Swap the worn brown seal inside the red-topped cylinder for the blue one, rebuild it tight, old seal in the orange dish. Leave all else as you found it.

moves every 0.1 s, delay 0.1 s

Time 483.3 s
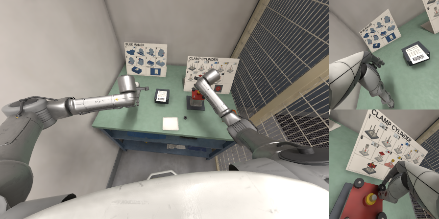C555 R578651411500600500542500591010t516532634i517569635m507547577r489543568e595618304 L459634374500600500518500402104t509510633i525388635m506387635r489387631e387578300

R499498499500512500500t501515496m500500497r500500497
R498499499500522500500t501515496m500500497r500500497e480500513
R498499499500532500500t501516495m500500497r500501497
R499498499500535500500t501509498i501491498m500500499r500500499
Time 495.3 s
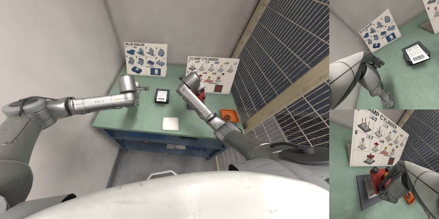C555 R558650395500600500572500570013t515531634i517571635m507549568r488546560e581623303 L459633373500600500518500402104t509510633i525388635m506387635r489387631e388578300

R501499498500444501500t499497500i500503500
R501499498500443502500e559477488
R500499498500443502500m500499505r500498505
R501499498500442502500t500502500i499499500m500498512r501497511
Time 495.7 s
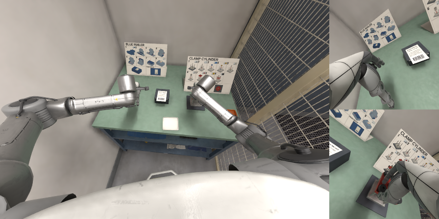C555 R558650395501600499499501600017t515528634i517574635m507549568r488546560e603618298 L459633374500600500518500402104t509510633i525388635m506387635r489387631e387578300

R501498498500443502500t501505500i499497500
R501497499500445502500i500496500
R501497500500455502500t501504500i500496500
R501496500500469502500t500499500i500496500
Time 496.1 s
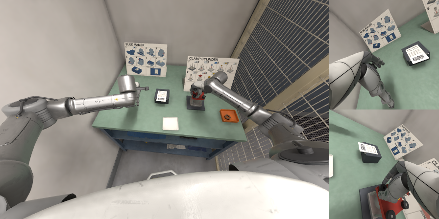C555 R558650395502600500423501563011t515531634i516571635m507546580r489543571e622596304 L458634374500600500518500402104t509510633i525388635m506387635r489387631e387578300

R500497500500493502500t500503499i500497499
R499498499500517501500t501510497i501491497m500501498r500501498
R499498498500538501500t501516496i502487496m500500496r500500497e491528483
R499498498500550500500t501514496i502490497r500500497
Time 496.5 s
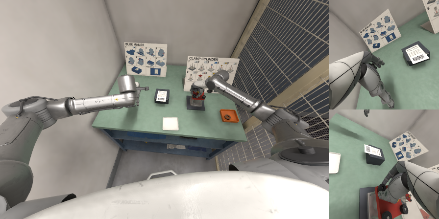C555 R558650395501600500428501569010t515532634i516569635m507547578r489544570e623596304 L459634373500600500518500402104t509510633i525388635m506387635r489387631e387578299

R498498499501556500500t501514496i502488496m500500497r500500497
R498498499501557499500t501515496i502485496m500500497r500500497
R498497500501558499500t501516495i502485495m500500497r500500497
R498498500501558499500t501516495m500500497r500501497
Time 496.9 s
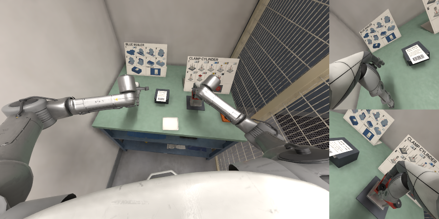C555 R558650395499600499500501600009t516533634i517569635m507547574r489544566e611613297 L458634374500600500518500402104t509510633i525388635m506387635r489387631e387578300

R498498500501558498500t501517495m500500497r500501497
R498497499500555498500t501513496i501489497r500500498
R498497499500546498500t500505499i500497499m500500501r500499501e449501523
R498497499500532498500t500499500i500501500m500500502
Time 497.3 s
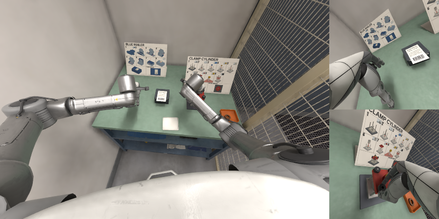C555 R558650395498600500572501569009t516532634i517569635m507547571r489544562e587623301 L459634374500600500518500402104t509510633i525388635m506387635r489387631e388578300

R499497499500507498500r500500502
R500498499499483499500t500499500i501500500
R501499499499462500500t500499500i501500500
R500499498500449500500t500498500i500501500e554492484
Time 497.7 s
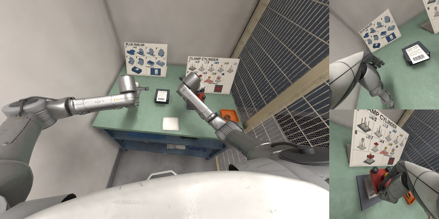C555 R558650395500600500572500570012t515531634i517571635m507547573r489544565e582622304 L459634373500600500518500402104t509510633i525388635m506387635r489387631e388578300

R501499498500444500500t500498500
R501499498500442501500t500498500m500500501r500500501
R500499499500442502500t500498500m500500502r500500502
R500498499500443502500t500502500i499500500m499500507r500499506
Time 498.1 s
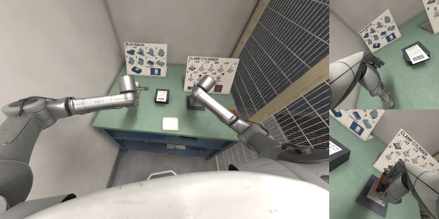C555 R558650395502600499498501600015t515528634i517572635m507547573r489544565e605617298 L459633374500600500518500402104t509510633i525388635m506387635r489387631e387578300

R500498498500443502500t501505500i500497500
R501498499500445502500i500497500r500500504
R501497500500455502500t500501500i500496500
R500496500499469502500t500502499i500498499
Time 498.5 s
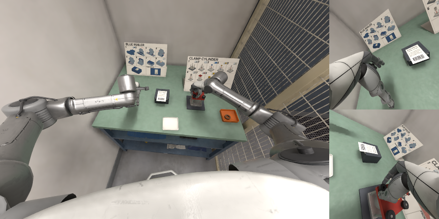C555 R558651395502600500427501568011t515531634i517571635m507547580r489543571e622599303 L459633374500600500518500402104t509510633i525388635m506387635r489387631e387578300

R499497499499494502500t501509498i501492498m500500498r500500498
R499497499500518501500t502516496i502487496m500500496r500500497
R499498498500537501500t501515496r500500497
R499498498500550501500t501515495i501487496m500500497r500500497e481540481
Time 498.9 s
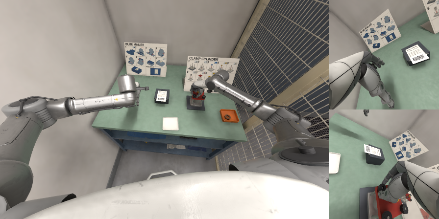C555 R558650395501600499428501569009t516532634i517569635m507547577r489543569e623595304 L459634373500600500518500402104t509510633i525388635m506387635r489387631e387578299

R498498499501556500500t501516495i502486495m500500497r500500497
R498498500501558499500t501515495i502485495m500500497r500500497
R498497500501558499500t501515496m500500497r500500497
R498497500501558498500t501515496m500500497r500501497
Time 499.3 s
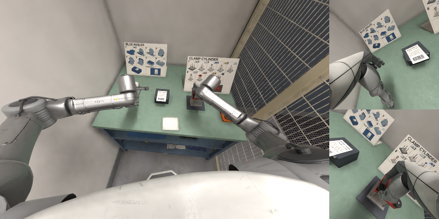C555 R558650395499600499500501600009t516533634i517569635m507547573r490544565e612612298 L458633374500600500518500402104t509510633i525388635m506387635r489387631e387578300

R498498500500557498500t501516495i502486496m500500497r500501497
R498497500500556498500t501512496i501490497e438510524
R498497499500546498500t500504499i500497499m500500501r500499501
R498497499500534498500t500501500i500501500m500500502r500499502
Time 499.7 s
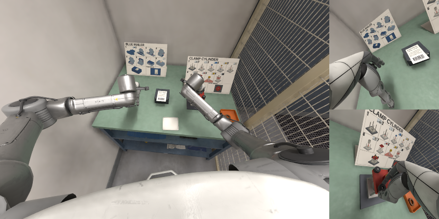C555 R558650395498600500573501569010t516532634i517569635m507547570r489544562e589622302 L459633374500600500518500402104t509510633i525388635m506387635r489387631e388578300

R499497499500518498500t500499500
Ri500501500
Rt500499500
Rt500498500i500501500
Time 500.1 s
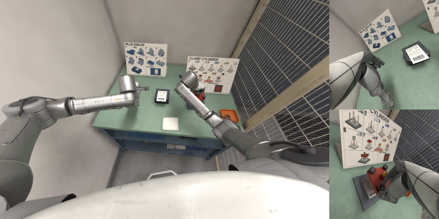C555 R558650395500600500586500551012t515531634i517571635m507547572r490544564e579622306 L459633373500600500518500402104t509510633i525388635m506387635r489387631e388578300

hold
Rt500499500
R500500500t500499500m500500502r500500502
Rt500499500i500501500m500501504r500500504
R501499499t500498500m500501504r500500505
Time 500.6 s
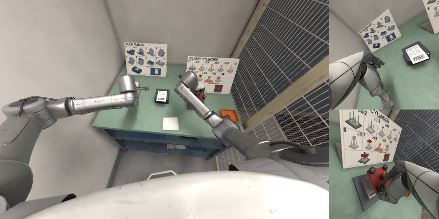C555 R558650395500600500586500551014t515529634i517572635m507547572r490543564e578621307 L459633374500600500518500402104t509510633i525388635m506387635r489387631e388578300

Rm500501504r500500504
R500499499500501500500i500501500r500500503
R500499499i499501500m500500502
Rm500500502
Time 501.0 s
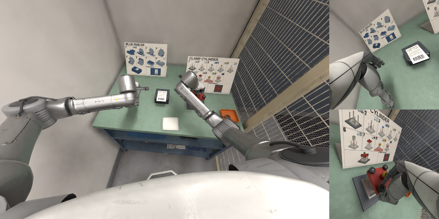C555 R558650395500600500586500551017t515527634i517574635m507548577r489543570e578621307 L459633374500600500518500402104t509510633i525388635m506387635r489387631e387578300

Rr500500501
Rm500499502
hold
hold
R500499499500488500500
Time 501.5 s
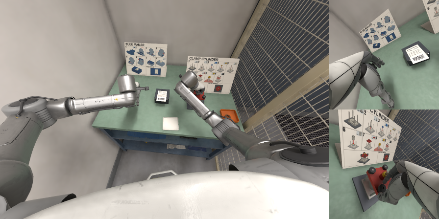C555 R558650395500600500586500550017t515527634i516575635m507547580r489543571e578621307 L459633374500600500518500402104t509510633i525388635m506387635r489387631e388578300

R500499499500475500500
R501499498500460501500e544496485
R501499498500449501500
R501499498500444501500
